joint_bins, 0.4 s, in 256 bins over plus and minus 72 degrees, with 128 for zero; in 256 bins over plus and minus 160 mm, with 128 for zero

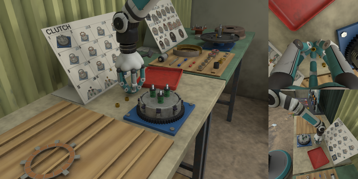R joints 8 65 65 0 50 -109, 722 -96 24, -1 0 -100, -18 98 0, 9, tips 0 -13 146, 13 -4 147, 7 11 146, -7 10 147, -11 -4 146. Torso joints 733. Camera 332 532 398, 46 -76 -45, -87 -49 -6

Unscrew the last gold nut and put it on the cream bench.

128 129 128 128 126 128 0 128 128 128 128 128 128 128 128 128 128 128 128 128 128 128 128
